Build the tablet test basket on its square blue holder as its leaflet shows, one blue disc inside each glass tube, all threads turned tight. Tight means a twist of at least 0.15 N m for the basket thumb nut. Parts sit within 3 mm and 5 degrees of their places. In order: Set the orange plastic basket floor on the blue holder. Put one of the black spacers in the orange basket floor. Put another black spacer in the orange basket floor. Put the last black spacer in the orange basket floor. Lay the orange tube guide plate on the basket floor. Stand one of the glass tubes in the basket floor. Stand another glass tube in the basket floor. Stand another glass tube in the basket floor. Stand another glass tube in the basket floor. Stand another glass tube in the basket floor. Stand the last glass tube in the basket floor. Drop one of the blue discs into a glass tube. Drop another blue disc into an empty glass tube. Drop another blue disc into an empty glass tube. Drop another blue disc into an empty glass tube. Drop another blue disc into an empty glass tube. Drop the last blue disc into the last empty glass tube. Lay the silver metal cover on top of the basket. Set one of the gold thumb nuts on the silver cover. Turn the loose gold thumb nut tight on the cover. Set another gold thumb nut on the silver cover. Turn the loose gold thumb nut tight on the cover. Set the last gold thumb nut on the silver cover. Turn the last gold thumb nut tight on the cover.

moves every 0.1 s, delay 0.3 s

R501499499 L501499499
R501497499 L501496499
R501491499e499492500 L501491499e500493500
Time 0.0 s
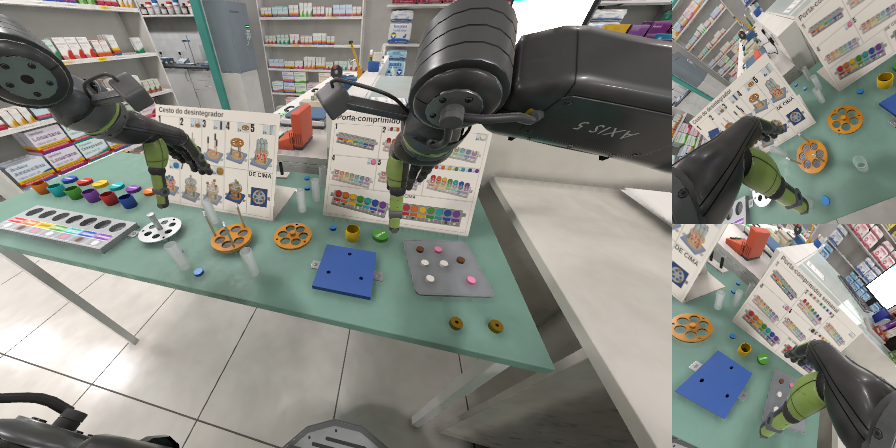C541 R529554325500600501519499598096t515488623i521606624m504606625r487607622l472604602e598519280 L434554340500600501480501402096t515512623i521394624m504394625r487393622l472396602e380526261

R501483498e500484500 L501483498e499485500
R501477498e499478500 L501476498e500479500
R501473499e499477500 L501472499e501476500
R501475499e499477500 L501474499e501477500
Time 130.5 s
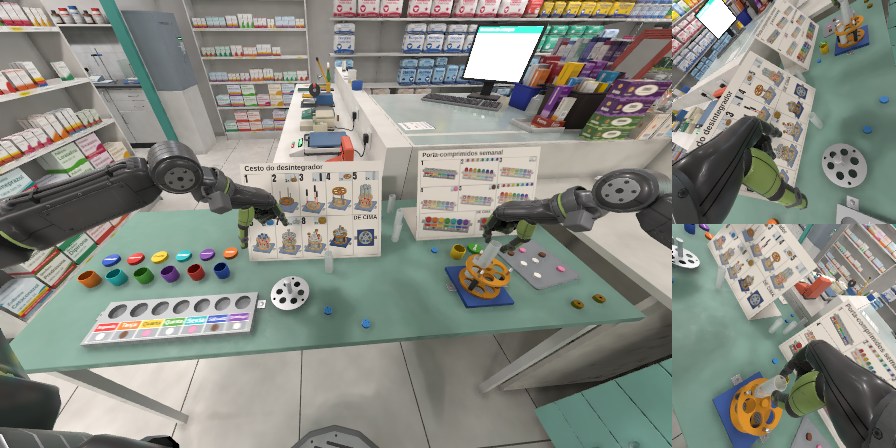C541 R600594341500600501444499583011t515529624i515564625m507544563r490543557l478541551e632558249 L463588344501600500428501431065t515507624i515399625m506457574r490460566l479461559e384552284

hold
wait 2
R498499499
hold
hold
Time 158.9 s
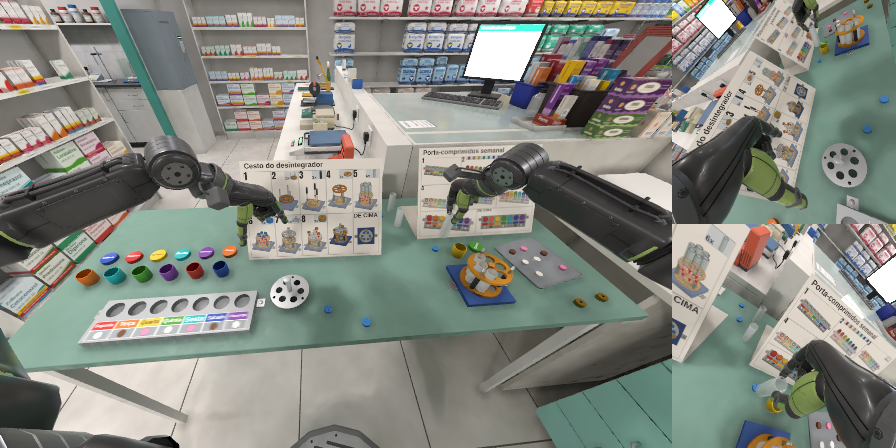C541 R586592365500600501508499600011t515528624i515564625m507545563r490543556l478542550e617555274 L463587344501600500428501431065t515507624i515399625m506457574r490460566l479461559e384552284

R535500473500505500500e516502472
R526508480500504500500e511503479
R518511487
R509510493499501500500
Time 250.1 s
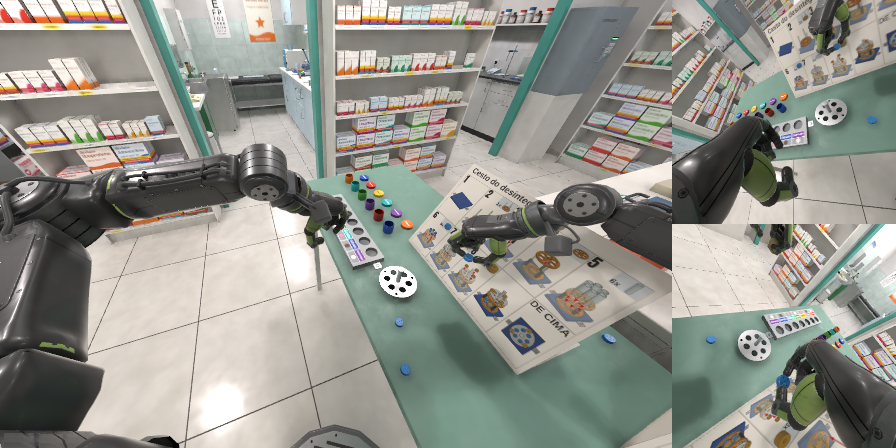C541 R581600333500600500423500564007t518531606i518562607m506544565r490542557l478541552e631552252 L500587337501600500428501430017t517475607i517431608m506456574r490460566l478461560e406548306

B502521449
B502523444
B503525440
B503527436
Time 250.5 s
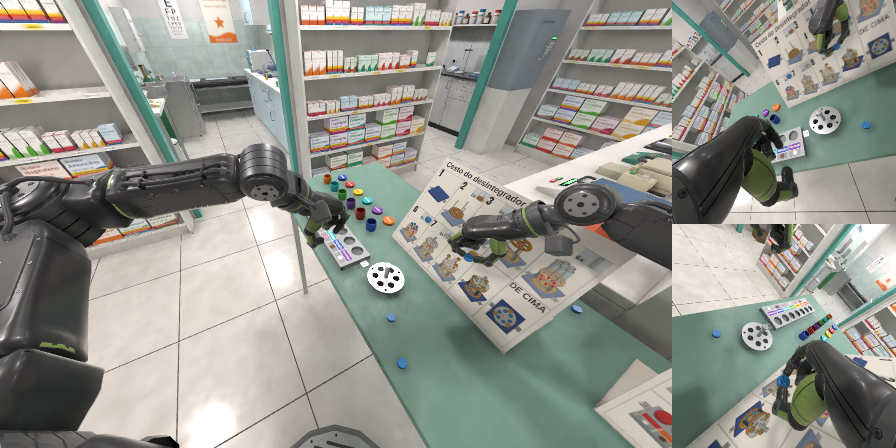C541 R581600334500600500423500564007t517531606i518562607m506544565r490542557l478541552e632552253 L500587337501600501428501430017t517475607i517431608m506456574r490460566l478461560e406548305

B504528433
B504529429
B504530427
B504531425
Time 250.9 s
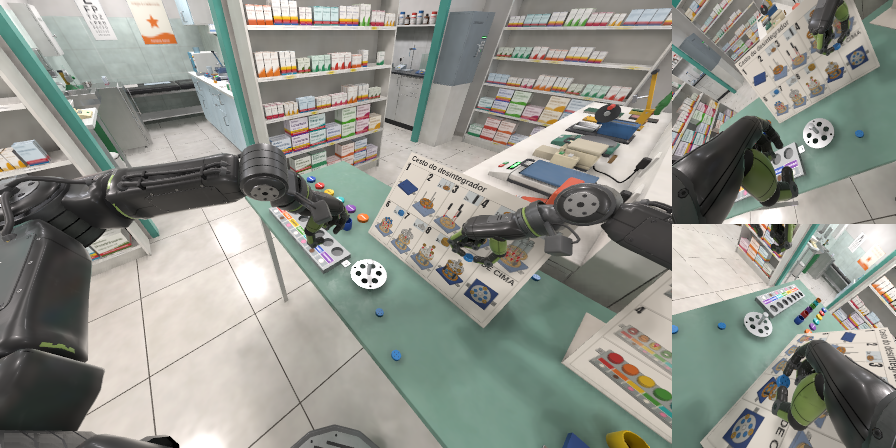C541 R581600334500600500423500564007t517531606i518562607m506544565r490542557l478541552e632552254 L500587337501600501428501430017t517475607i517431608m506456574r490460566l478461560e406548304

B504533421
B504533419
B504534417
B505535417
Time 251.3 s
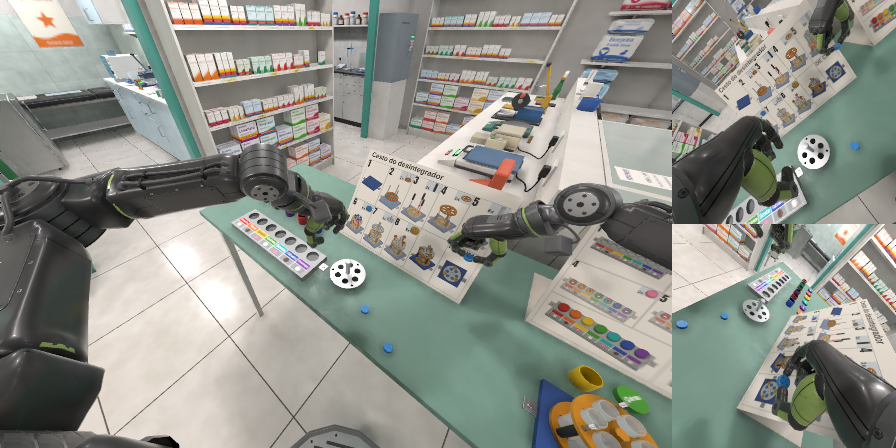C541 R581600334500600500423500564007t517531606i518562607m506544565r490542557l478541552e632552255 L500587337501600500428501430017t517475607i517431608m506456574r490460566l478461560e405548304

B505536414
B505535414
B505536413
B505536413
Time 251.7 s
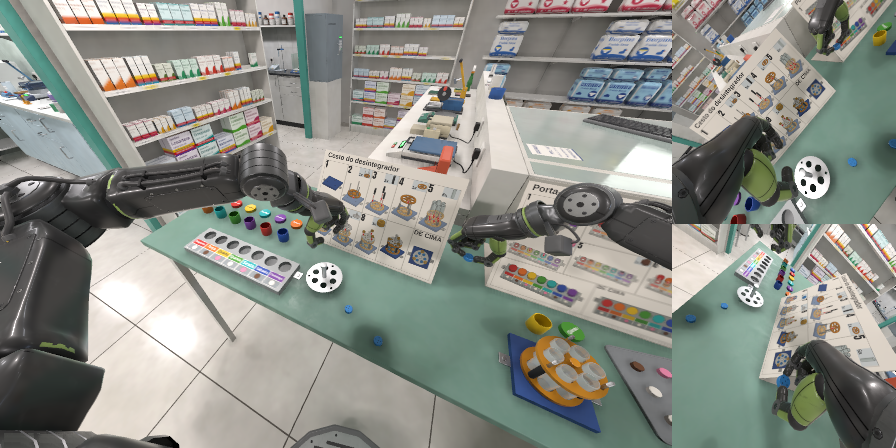C541 R581600334500600500423500564007t517531606i518562607m506544565r490542557l478541552e632552255 L500587337501600501428501430017t517475607i517431608m506456574r490460566l478461560e405548304

B505536413
B505536413
B505536413
B504535415
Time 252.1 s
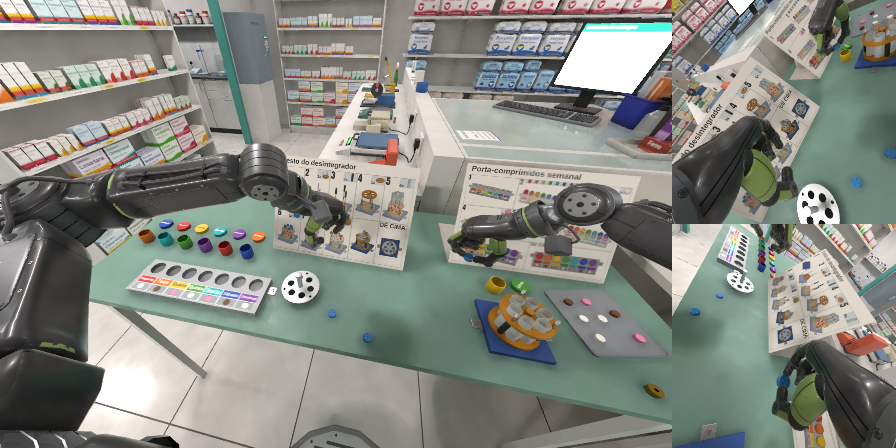C541 R581600334500600500423500564007t517531606i518562607m506544565r490542557l478541552e632552255 L500587337501600500428501430017t517475607i517431608m506456574r490460566l478461560e406548304

B504535416
B504534419
B505533421
B505532422
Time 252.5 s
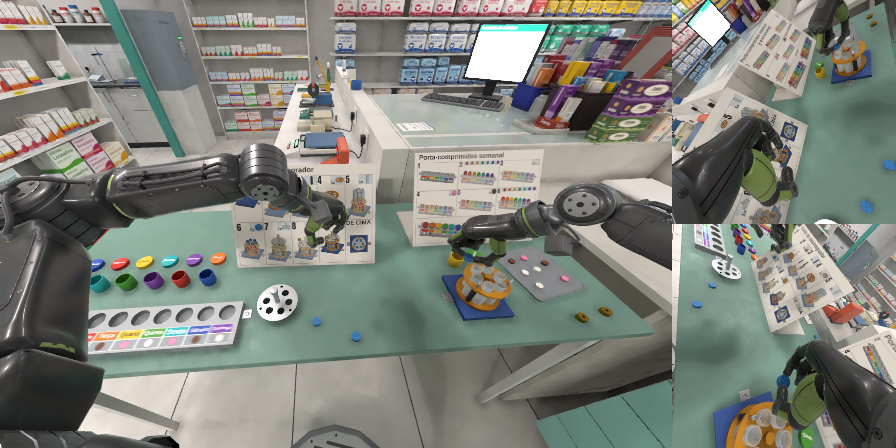C541 R581600334500600500423500564007t517531606i518562607m506544565r490542557l478541552e632552255 L500587337501600500428501430017t517475607i517431608m506456574r490460566l478461560e406548304

B504531425
B503530428
B503529430
B503528434
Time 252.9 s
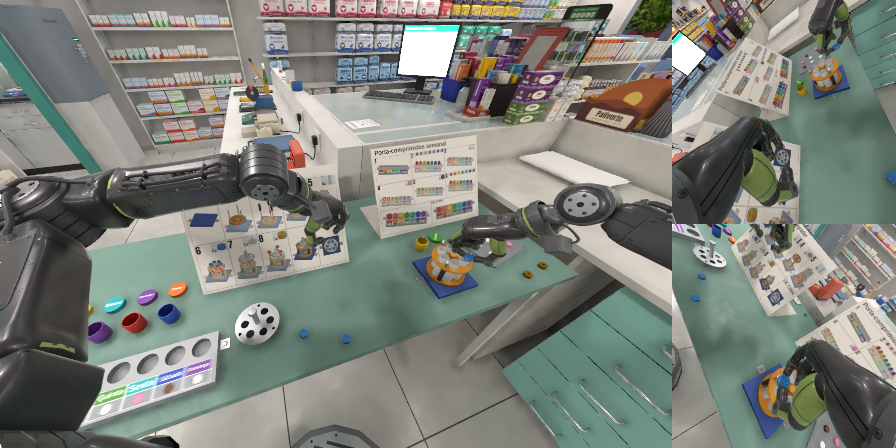C541 R581600334500600500423500564007t517531606i518562607m506544565r490542557l478541552e632552254 L500587337501600500428501430017t517475607i517431608m506456574r490460566l478461560e406548304

B503526439
B503524441
B503522446
B502521450
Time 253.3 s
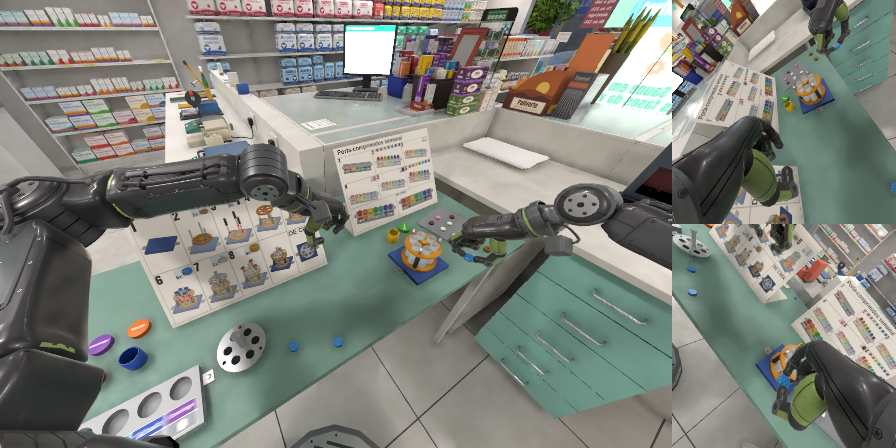C541 R581600334500600500423500564007t517531606i518562607m506544565r490542557l478541552e632552254 L500587337501600501428501430017t517475607i517431608m506456574r490460566l478461560e406548305

B502519455
B502517458
B501515464
B501513469
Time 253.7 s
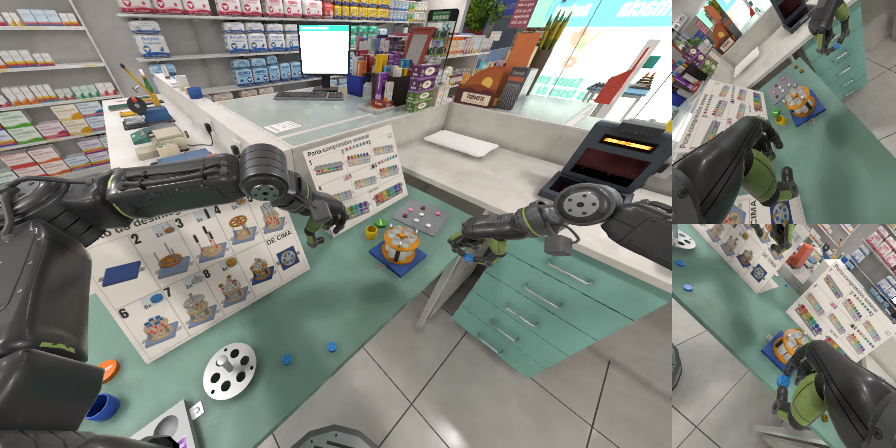C541 R581600333500600500423500564007t517531606i518562607m506544565r490542557l478541552e632552253 L500587337501600500428501430017t517475607i517431608m506456574r490460566l478461560e406548305

B501511474
B501509478
B500507484
B500504489
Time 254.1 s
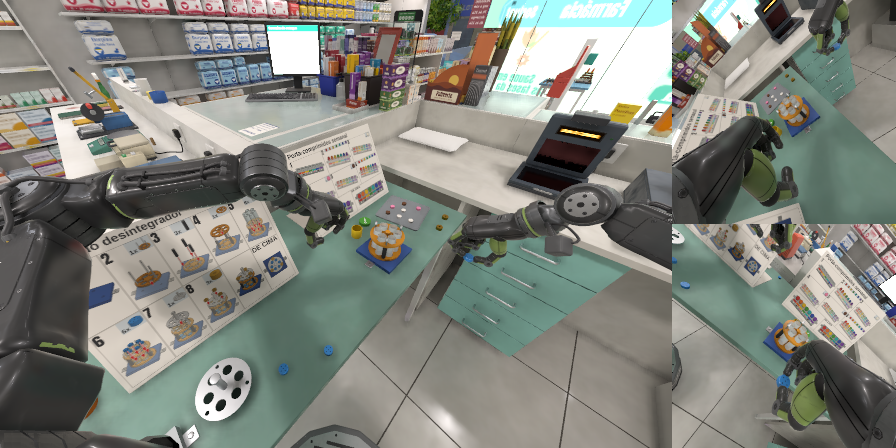C541 R581600333500600500423500564007t517531606i518562607m506544565r490542557l478541552e632552252 L500587337501600501428501430017t517475607i517431608m506456574r490460566l478461560e406548306

B500502495
hold
hold
R498499500
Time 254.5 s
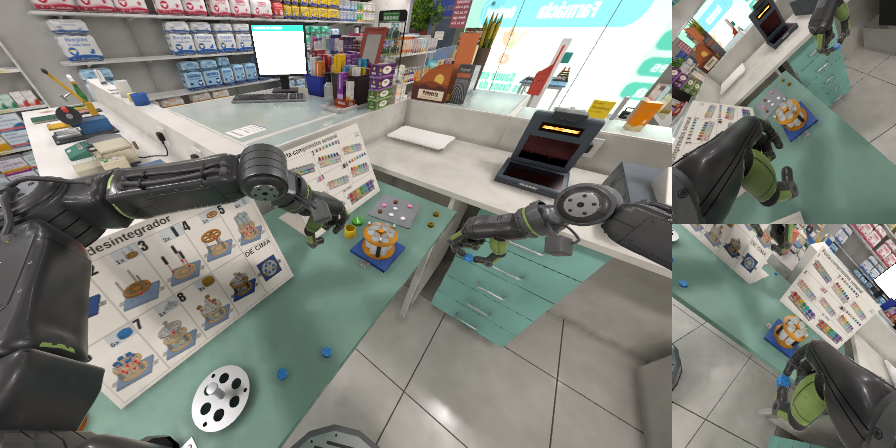C541 R581600333500600500423500564007t517531606i518562607m506544565r490542557l478541552e632552251 L500587337501600500428501430017t517475607i517431608m506456574r490460566l478461560e407548307

R491501506
R483503513
R473505521500501500500
R466507527
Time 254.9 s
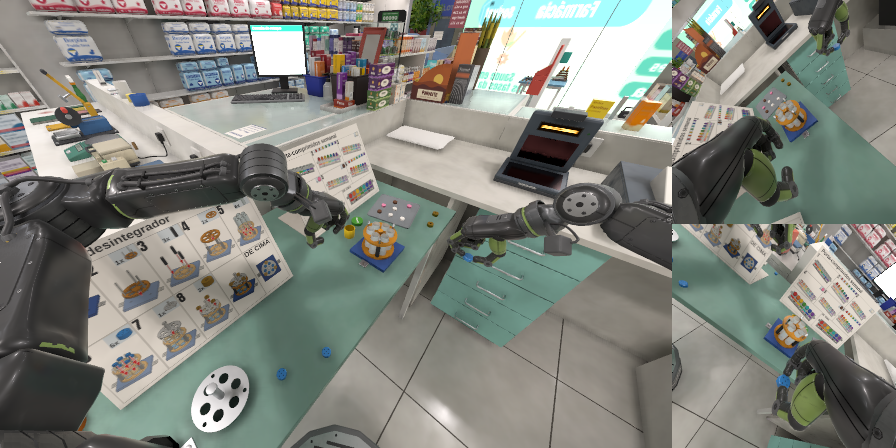C541 R581600334500600500423500564007t517531606i518562607m506544565r490542557l478541552e631552251 L500587337501600501428501430017t517475607i517431608m506456574r490460566l478461560e406548307

R463508530
R462508530501501500500e473501537
R461508531e470501536
R461508531501501500500e466502536
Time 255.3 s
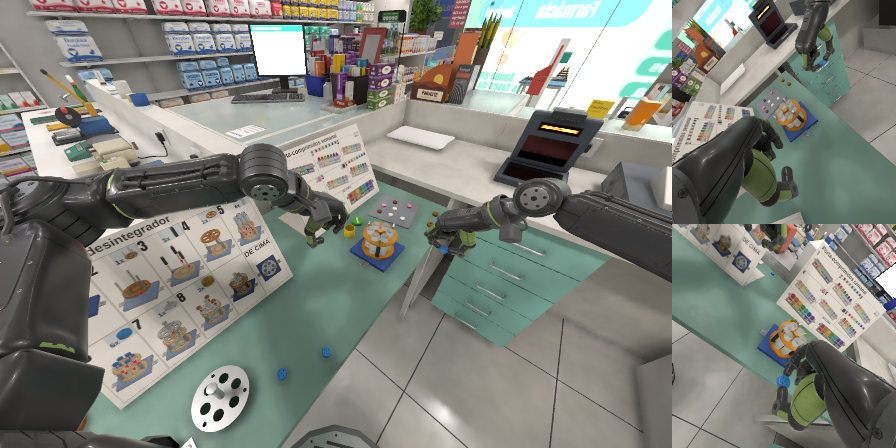C541 R569603344500600500423500564007t517531606i518562607m506544565r490542557l478541552e625553262 L500587337501600501428501430017t517475607i517431608m506456574r490460566l478461560e406548307

R463509529
R466508527501501499500
R473507522
R481507516501501500500
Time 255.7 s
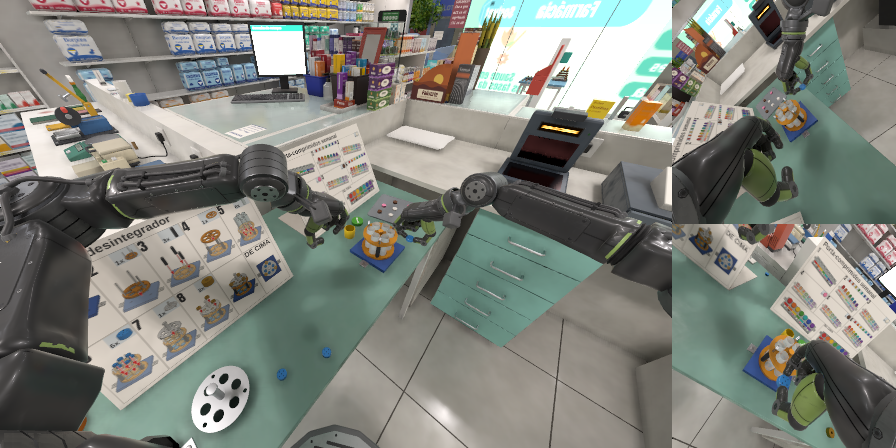C541 R553608358500600500424500565007t517531606i518562607m506544565r490542557l478541552e613554278 L500587337501600501428501430017t517475607i517431608m506456574r490460566l478461560e406548307

R489506509
R495505503
R500503500
R501502499
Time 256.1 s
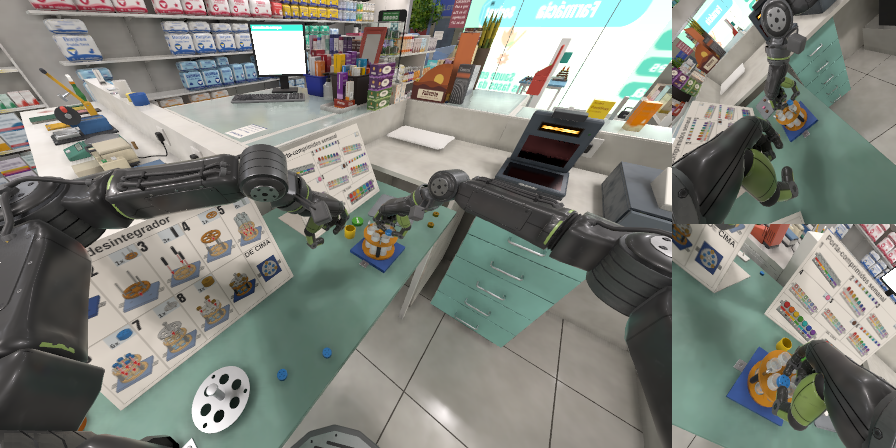C541 R542611367500600500425500566007t517531606i518562607m506544565r490542557l478541552e601556287 L500587337501600500428501430017t517475607i517431608m506456574r490460566l478461560e407548306

hold
R500499498
hold
hold
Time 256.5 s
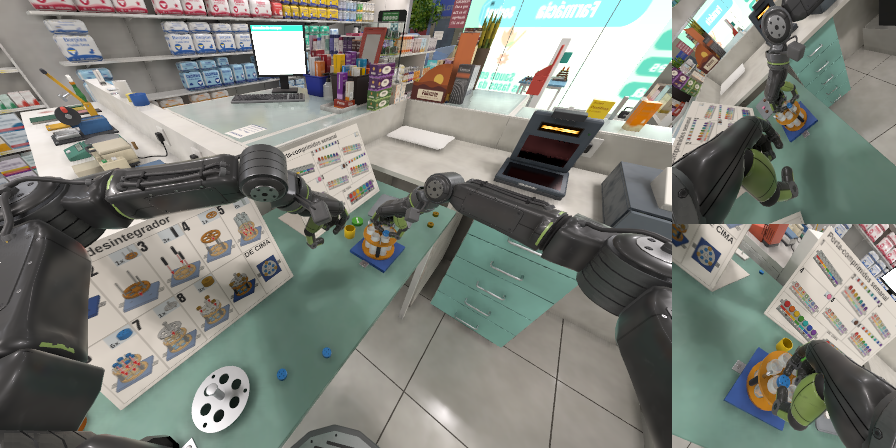C541 R541613368500600500425500566007t517531606i518562607m506544565r490542557l478541552e599558288 L500587337501600501428501430017t517475607i517431608m506456574r490460566l478461560e406548307

hold
hold
hold
R501499498
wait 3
R500500499
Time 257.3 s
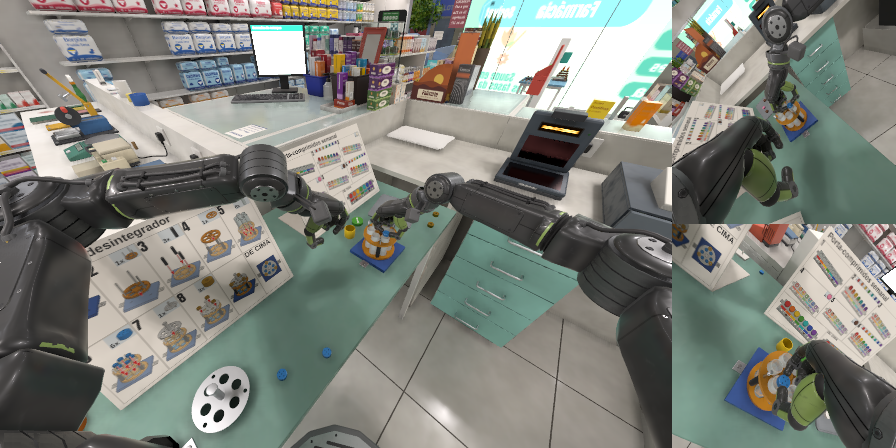C541 R542613367500600500425500566007t517531606i518562607m506544565r490542557l478541552e599558288 L500587337501600500428501430017t517475607i517431608m506456574r490460566l478461560e407548307

R500501499
R500502498
R500503498
hold
R501501499
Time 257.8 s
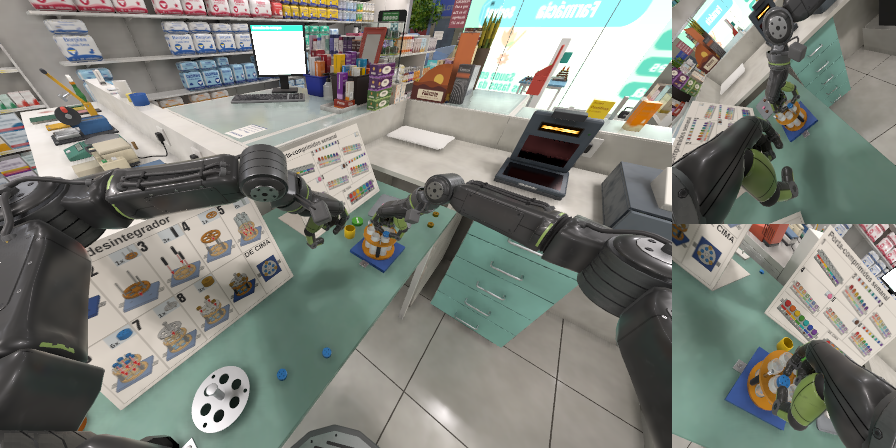C541 R542614367500600500425500566007t517531606i518562607m506544565r490542557l478541552e599558288 L500587337501600500428501430017t517475607i517431608m506456574r490460566l478461560e407548307

hold
hold
hold
R499499498
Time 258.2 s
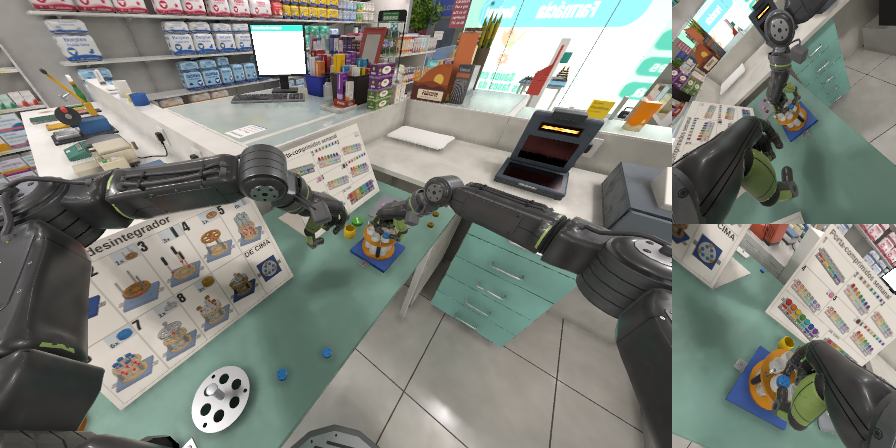C541 R542615367500600500425500566007t517531606i518562607m506544565r490542557l478541552e599559288 L500587337501600500428501430017t517475607i517431608m506456574r490460566l478461560e407548307

hold
hold
R500498499
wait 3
R501499499t499501500i500496499
Rt500501500i500499500
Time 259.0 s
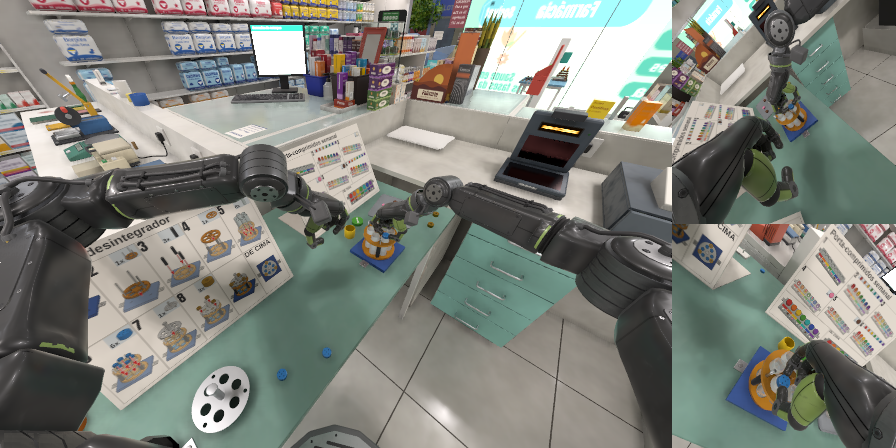C541 R541615367500600500425500566007t517531606i518562607m506544565r490542557l478541552e599559288 L500587337501600500428501430017t517475607i517431608m506456574r490460566l478461560e407548307

R500499499t500499500i500501500
Rt500497500i500503500
Rt500494500i500505500
Rt500494500i499506499m500499504r500499504l500498502
Rt500497500i499504500m500500506l501498503
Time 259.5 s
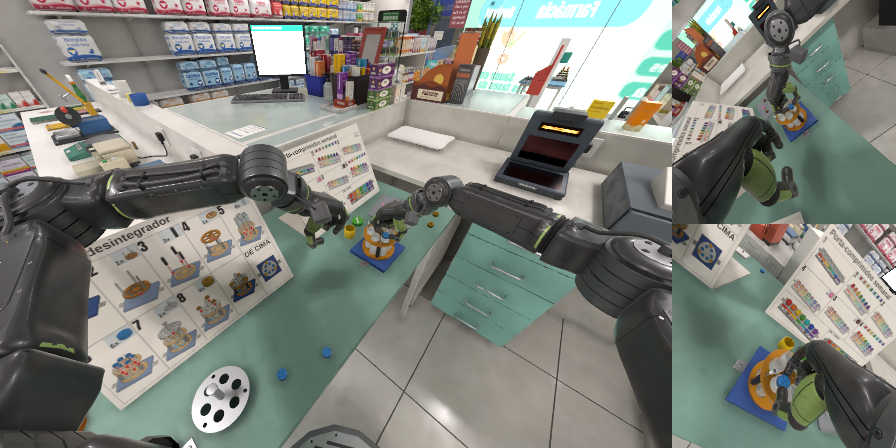C541 R541615367500600500425500566008t517530607i518563608m506544565r490542557l478541552e599559288 L500587337501600500428501430017t517475607i517431608m506456574r490460566l478461560e407548307

Rm500500506l500499505
Rt500501500m500500505r500500502
Rm500500504r500500502l500500503
Rr500500502
